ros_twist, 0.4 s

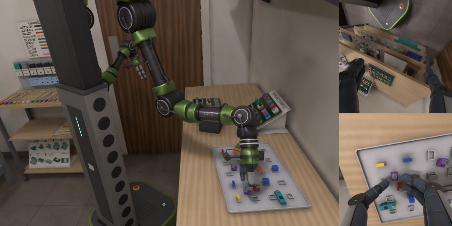R 21 -733 59, 4 3 -100, 80 59 5, 26, tips 0 -22 146, 12 21 147, -12 21 147. L 441 189 187, 0 -48 -88, 68 64 -35, 126, tips 0 75 145, 12 -74 147, -12 -74 147. Base. Camera -617 -991 679, 66 61 -44, 64 -76 -10

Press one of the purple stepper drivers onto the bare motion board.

right_twist: {linear: {x: -0.001, y: 0.000, z: -0.020}, angular: {x: 0.00, y: 0.00, z: 0.00}}
right_gripper: {position: 0.025}
right_thumb: {thumb_x: 0.000, thumb_y: 0.000, thumb_z: 0.000}
right_index: {index_x: 0.000, index_y: 0.000, index_z: 0.000}
right_middle: {middle_x: 0.000, middle_y: 0.000, middle_z: 0.000}
left_twist: {linear: {x: 0.000, y: 0.000, z: 0.000}, angular: {x: 0.00, y: 0.00, z: 0.00}}
left_gripper: {position: 0.126}
left_thumb: {thumb_x: 0.000, thumb_y: 0.000, thumb_z: 0.000}
left_index: {index_x: 0.000, index_y: 0.000, index_z: 0.000}
left_middle: {middle_x: 0.000, middle_y: 0.000, middle_z: 0.000}
cmd_vel: {linear: {x: 0.000, y: 0.000}, angular: {z: 0.000}}
